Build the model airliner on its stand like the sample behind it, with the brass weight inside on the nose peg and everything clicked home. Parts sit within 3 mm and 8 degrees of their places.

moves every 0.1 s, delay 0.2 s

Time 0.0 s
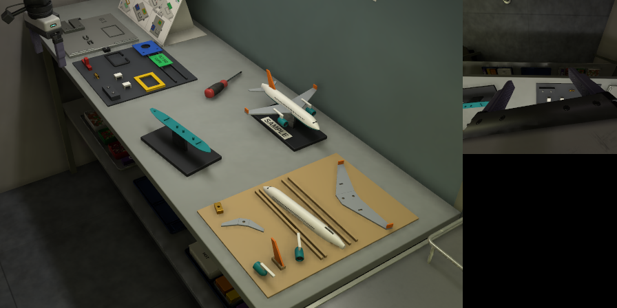C537 R381675593501600501428500570110e291630582

hold
B500499500
B501496499
B503492497
B505488495
B506483494
B507479493
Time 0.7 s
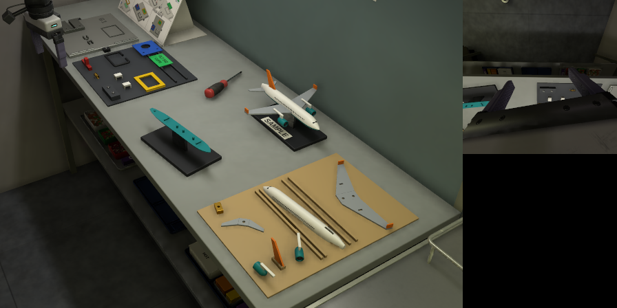C537 R383675591501600501429500570110e295630581

B509475492
B510472491
B511469490
B512466488
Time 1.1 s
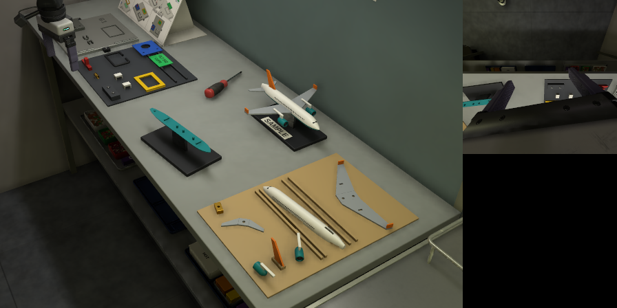C537 R394675585501600501430500571110e307630576

B513463487
B514460486
B515457486
B516456485
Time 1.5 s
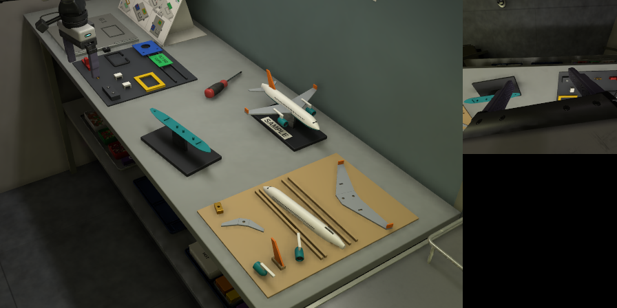C537 R412675575501600501432500574110e325630569

B516454485
B516453484
B516452484
B517452483
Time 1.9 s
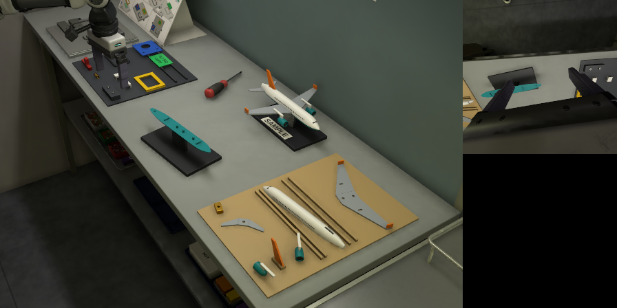C537 R434675562501600501436500577110e347630559

B517452484
B517452484
B516452484
B516453484
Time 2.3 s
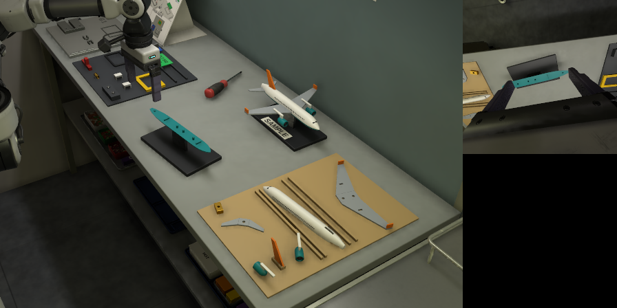C537 R457675546501600501439500579110e370630547

B515455485
B515457486
B514460486
B514462487
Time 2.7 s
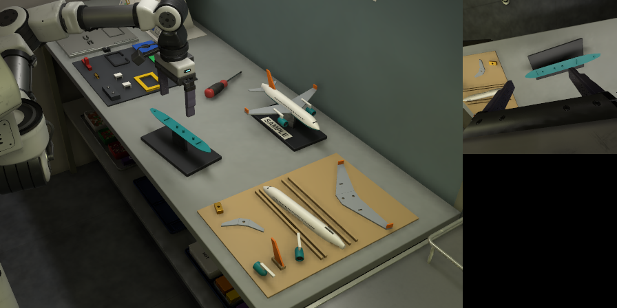C537 R478675530501600501443500582110e391630535

B512464488
B511467489
B510471490
B509475491
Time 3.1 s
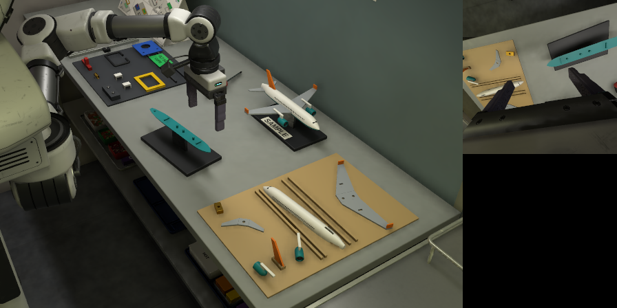C537 R495675516501600501446500584110e407630524

B508478492
B507482494
B505486495
B504490497
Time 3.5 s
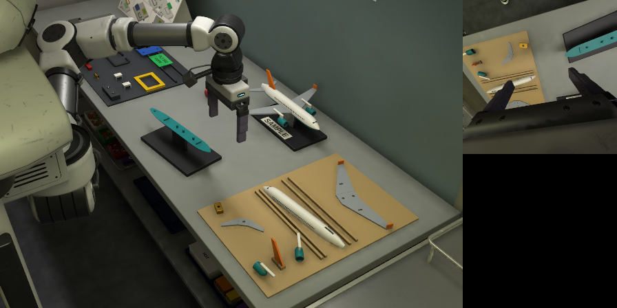C537 R506675506501600501448500585110e418630518

B502494498
hold
hold
hold
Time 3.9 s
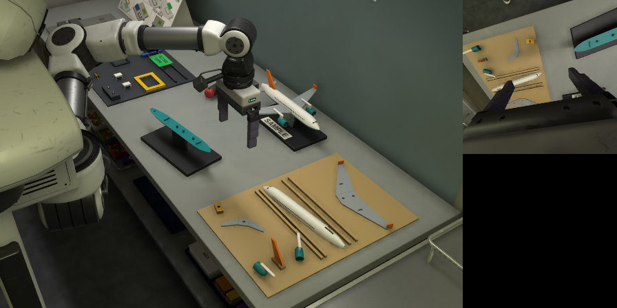C537 R510675503501600501448500586110e421630516

R511504500500494500460
R525509499500487500500
R540515498500479500500
R548519499500474500500
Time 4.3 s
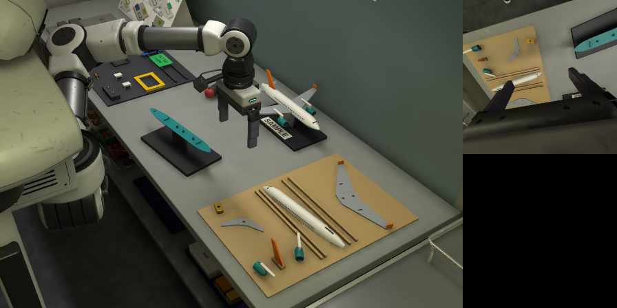C537 R512676503501600500444500583110e425630516

R553521499500471500500
R555522498501470500500
R556523498501469500500
R556524498501469500500
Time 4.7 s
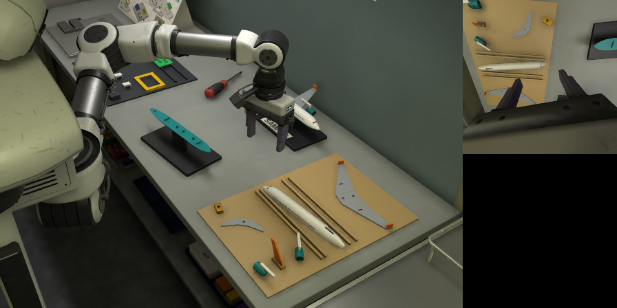C537 R532683502500600500418500558070e445630516

R556524499500469500500
R556525498500470499500
R555526498500470499500
R553527498501471499500
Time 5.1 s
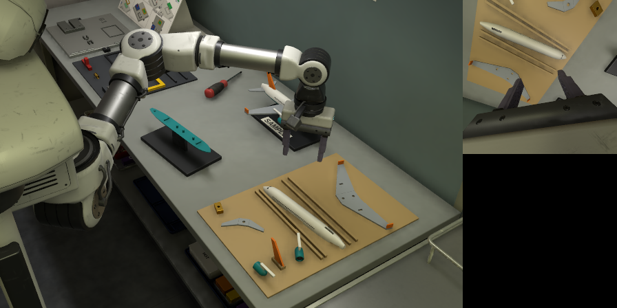C537 R554692501499600500402499519070e467634511

R548528499501474500500
R540528499501478499500
R527526500500486499500
R514522500500492499500
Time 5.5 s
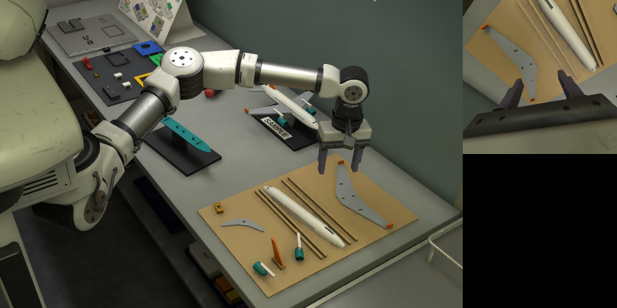C537 R574703500499600500402499481070e486641503

R505513500
R501506500
hold
hold
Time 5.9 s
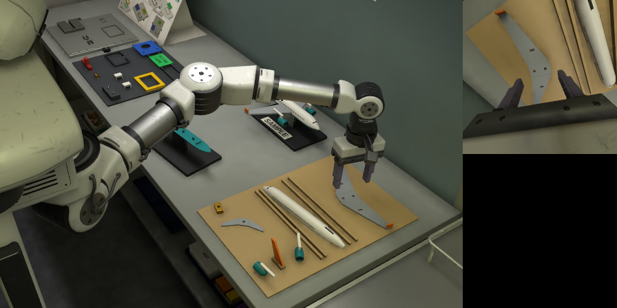C537 R579711500500600500404500470070e489645501

hold
R500505500
R499512500
R499518499
R500520500
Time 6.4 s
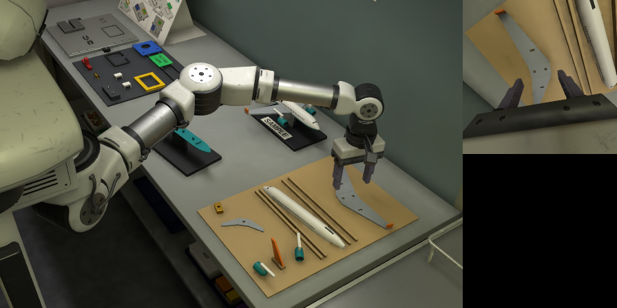C537 R579712500500600500404500471070e489646501

R500519500
R500516500
R500510500
R500506500
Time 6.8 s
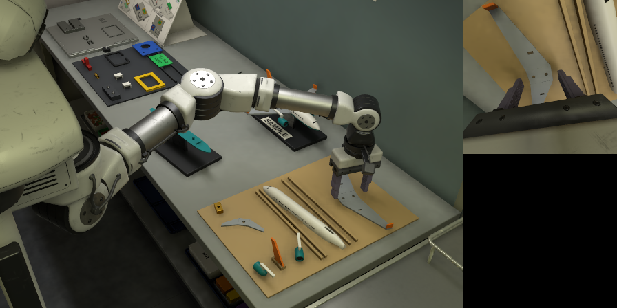C537 R579720500500600500404500471070e489650502

R500503500
hold
hold
hold
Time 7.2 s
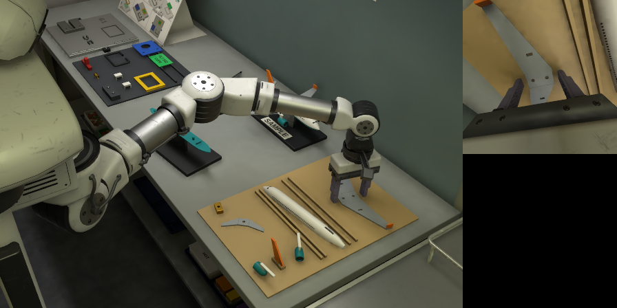C537 R579722500500600500404500471070e489651502

R500500500500500500460
R500500500500500500460
R500500500500500500460
hold
R500500500500500500460
R500500500500500500460
R500500500500500500490
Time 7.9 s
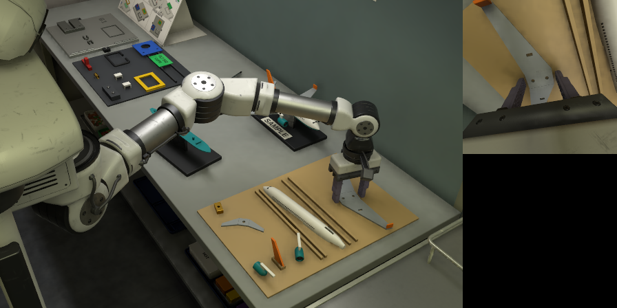C537 R579722500500600500404500471051e489651502

R500500500500500500490
R499496500500500500490
R499488500
R492482504500496500500
R481481509500490500500
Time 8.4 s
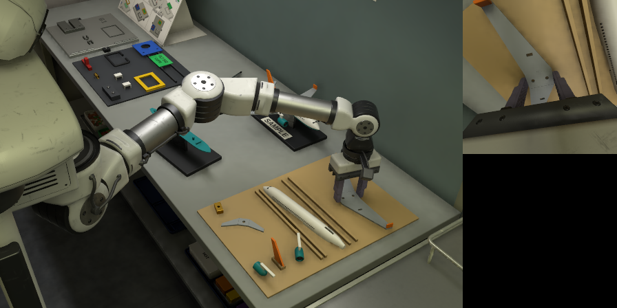C537 R579720500500600500404500471051e489650502

R468481516500483500500
R458481520500478500500
R452482523500474500500
R449485524500473501500
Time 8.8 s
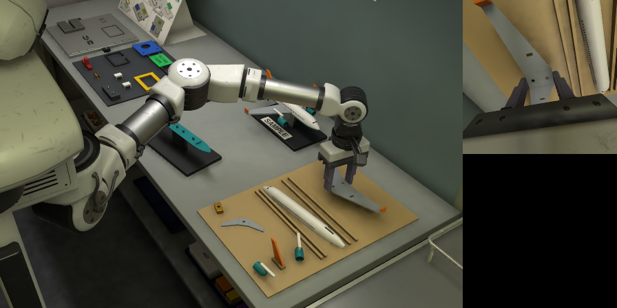C537 R568713505501600500412501452051e478643508

R448486524500473501500
R448487524500473501500e450479510
R448487524500473500500e450479507
R448488524499472500500e450481504
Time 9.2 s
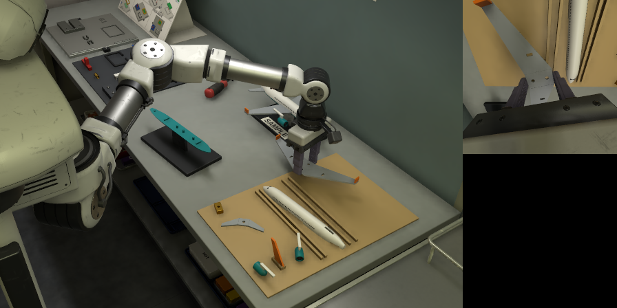C537 R547707515500600501436501423051e457635515

R448489525499472500500e449491504
R448489525500473501500e449499503
R448490525500473501500e451498500
R448490524500473501500e451500498
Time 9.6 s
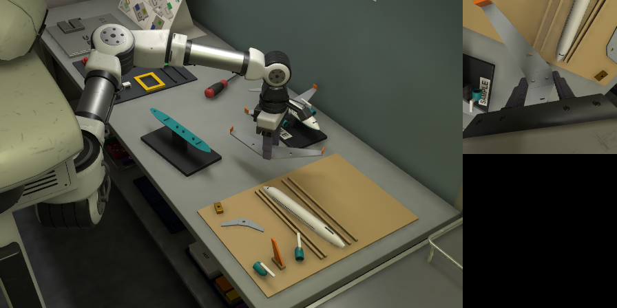C537 R527702525501600500470500405051e437631517

R447491524500472500500e452504497
R448492524500472500500e453502493
R448492525500472500500
R448493525500473501500
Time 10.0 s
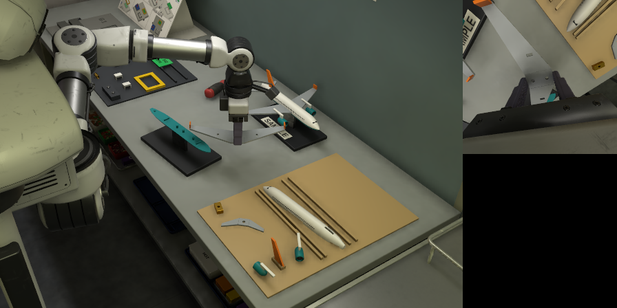C537 R506698536501600500509500400051e417631515

R448494525500473501500e462500488
R449497524500473501500e463510490
R454499522500476500500e467510490
R461502519500480500500
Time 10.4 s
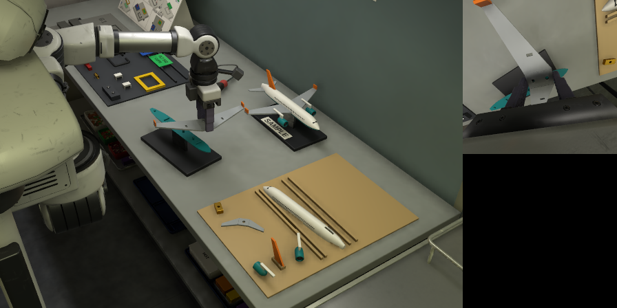C537 R485696546500600500545500411051e401631511

R472507513500486500500
R485513507500492501500
R494513502500497501500
R499507500500499500500
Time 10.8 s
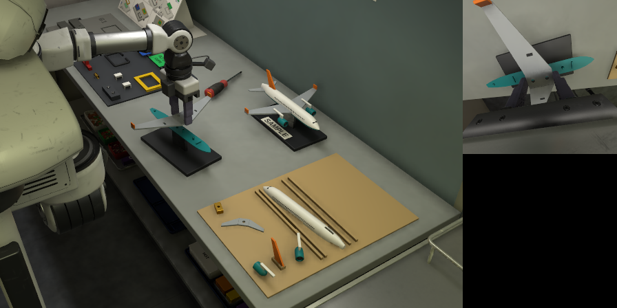C537 R473699552500600500564500423051e393633508

R500502500
hold
hold
hold
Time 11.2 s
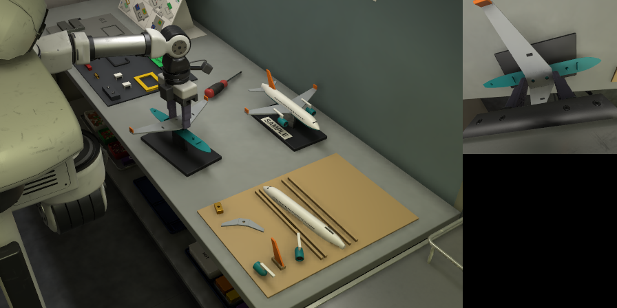C537 R472701552500600500564500423051e393634508

R501501499500500499500
R501503499
R501504499500500499500
R500505499
R500504500
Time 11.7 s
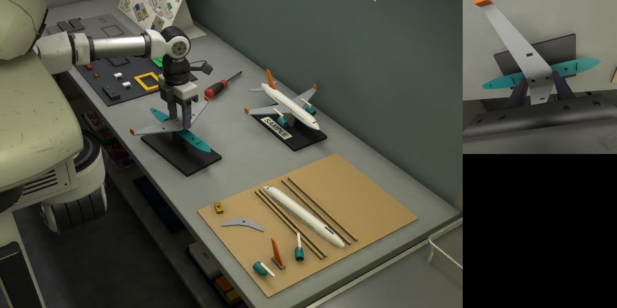C537 R473701551501600500564499423051e393635508

R499504500
R500504500
R500505500
R500505500
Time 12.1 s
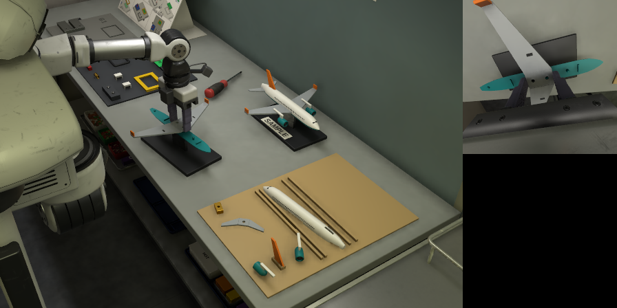C537 R472703551501600500564499423051e393635508

R500505500
R501505500
R500504500
hold
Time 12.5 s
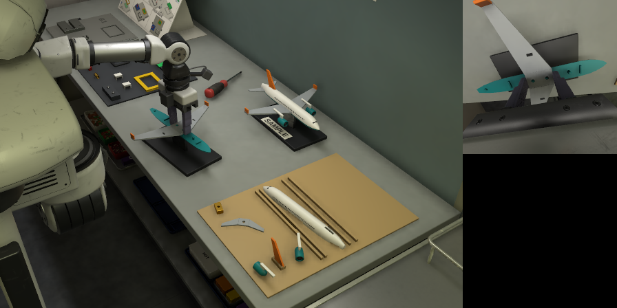C537 R473705551501600500564499423051e393636508

R500502500
hold
hold
R500500500500500500513
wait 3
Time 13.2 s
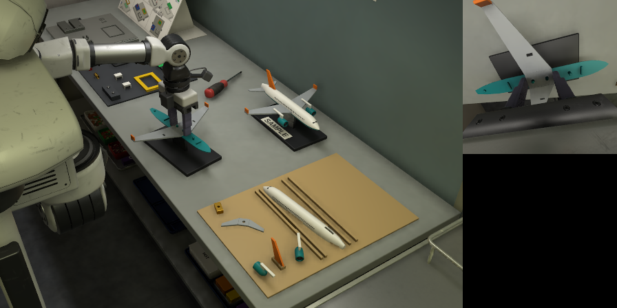C537 R473706551501600500564499423051e393637508

hold
hold
R500495500
R501486500
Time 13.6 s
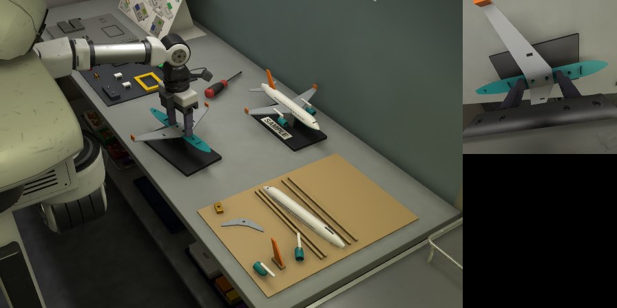C537 R473706551502600500564499423064e392637508

R502481497500505500500
R505483492500514500500
R508490485500524500500
R512494480500532500500
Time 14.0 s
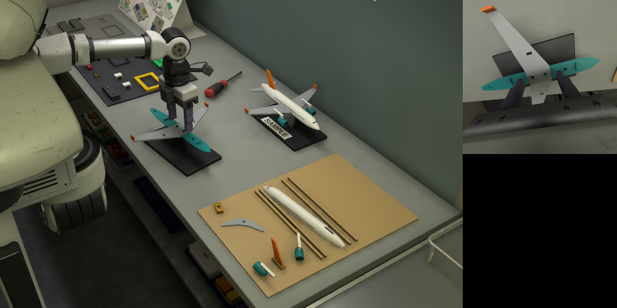C537 R473700550501600500558499418064e393634508

R514497477500537500500
R514498475500539500500
R514499475499540500500
R514500475499540500500
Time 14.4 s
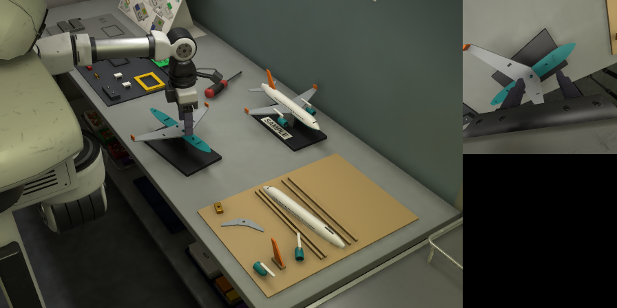C537 R478698541501600500513500401064e393635508

R515500475499540499500
R514501475500540499500
R514502475500540500500
R514502476500540500500
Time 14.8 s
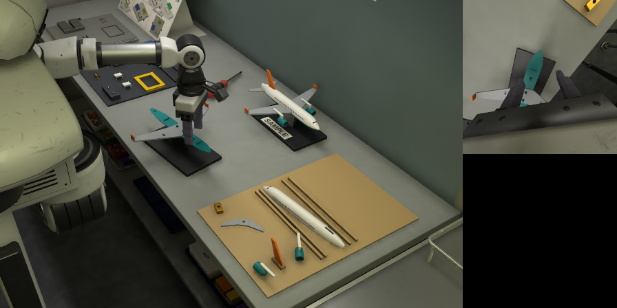C537 R484698531501600499459499409064e395638510

R515502476500539500500
R514503475500540500500
R514503475500540500500
R514503475499540500500
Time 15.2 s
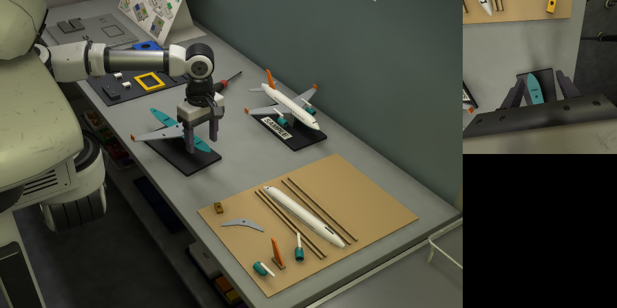C537 R490699521500600500417500445064e399640513

R515503475499540500500
R515504476500540499500
R514504476500540499500
R514504475500539500500
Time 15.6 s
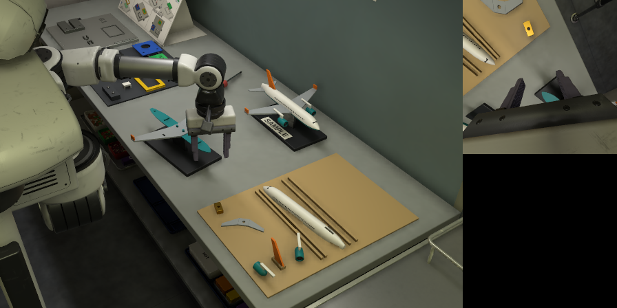C537 R495701511500600500400500498064e405643515

R514505475500539500500
R515505475500540500500
R515505476499540499500
R514505475499540500500
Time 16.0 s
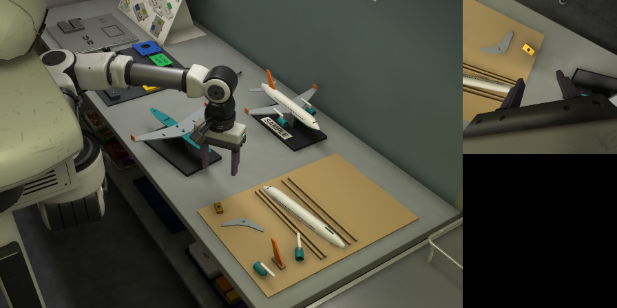C537 R501703501499600500414499550064e412646518

R514507475500540500500
R514507475500540500500
R515508476500540499500
R514508476499540499500
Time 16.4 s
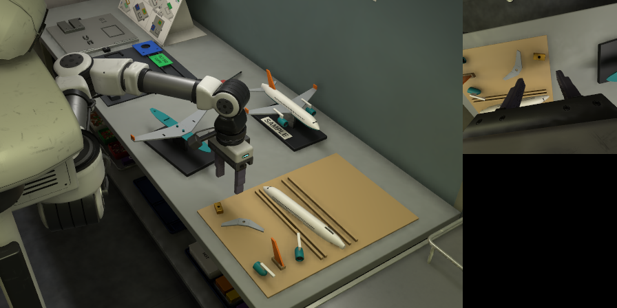C537 R507705491499600500454499589064e421649520

R513510477499537500500
R512510479500533500500
R509513484500525500500
R506515490500516499500
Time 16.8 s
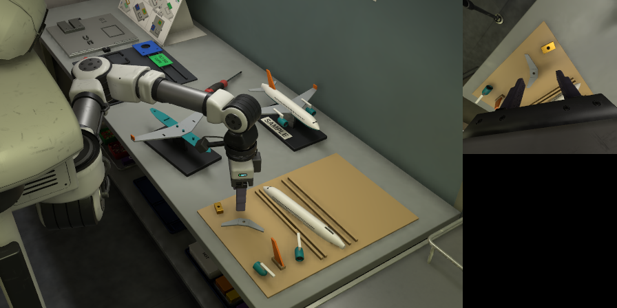C537 R512709481500600500504500600064e431652521

R503514495499508500500
hold
R500502500500501500500
hold
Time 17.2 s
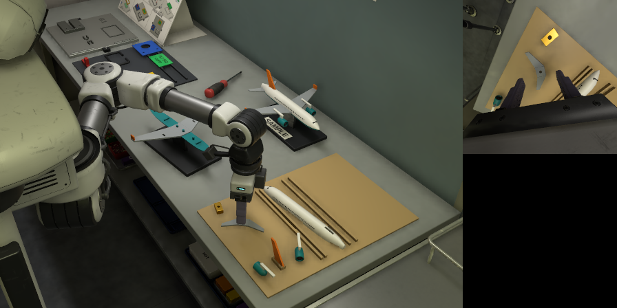C537 R514714478500600500519501598064e434655521

hold
R500507501500499500476
R501515502
R501519502500500500500
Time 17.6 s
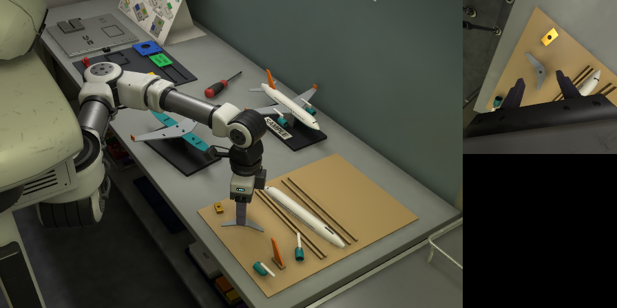C537 R514715479500600500520500598064e434656521

R501518501
R500513500
R499508500
hold
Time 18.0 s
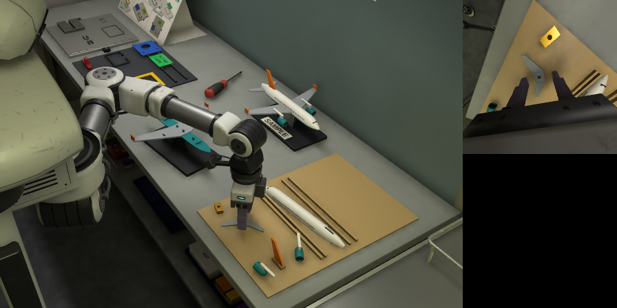C537 R514722479500600500520500598040e434659521

R500501500
hold
hold
R500500500500500500460
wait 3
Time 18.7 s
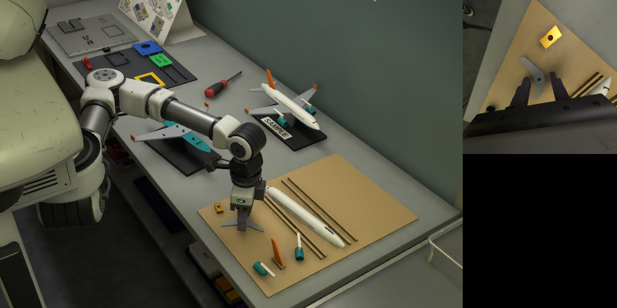C537 R514722479500600500520500598040e434659521

hold
hold
R500495500
R499487501500499500500
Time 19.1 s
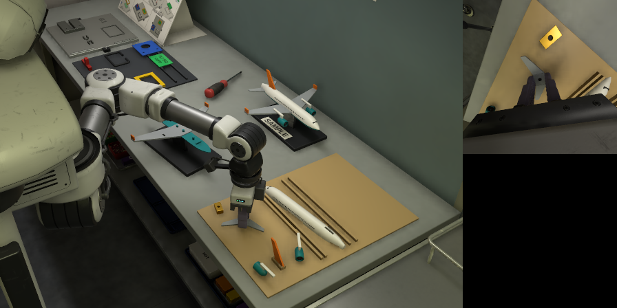C537 R514722479500600500520500598021e434659521

R496480507500492500500
R490478516500480500500
R484479524500470500500e472494498
R481483529500464500500e466495497
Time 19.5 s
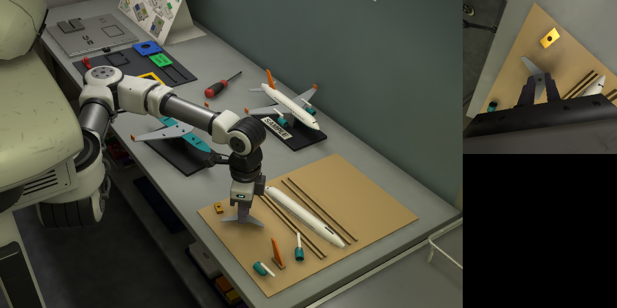C537 R513717481500600500513500599021e430656521

R479486531500461501500
R479487533500460501500
R479488532500461501500
R479490532501461500500
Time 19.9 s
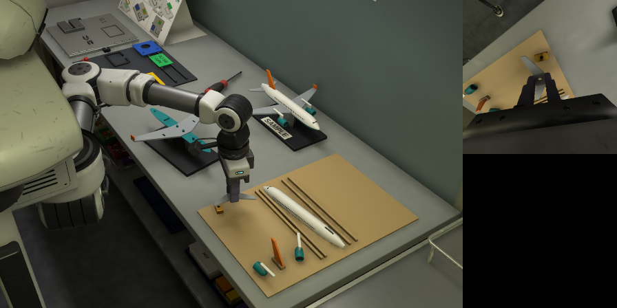C537 R505710493500600500463500593021e417653520

R479491532501460500500
R479491533500460500500
R479492532500460500500
R479493532500461501500
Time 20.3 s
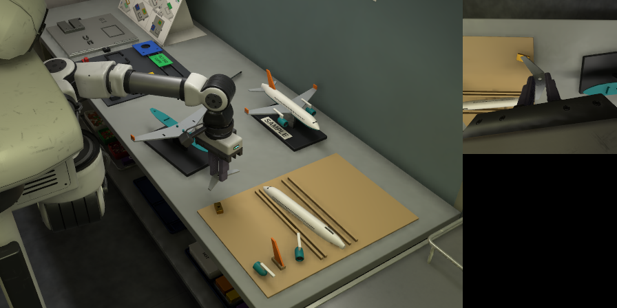C537 R497706506500600500420500559021e405650516

R479493532500461501500
R480493532500460501500
R479493532501460500500
R479494532501460500500
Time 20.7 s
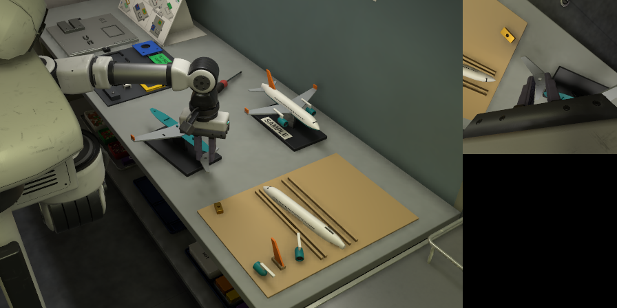C537 R488703519500600500400500508021e397647513

R479494533501461500500
R480495532500461501500
R479495532500460501500
R479495532500460500500
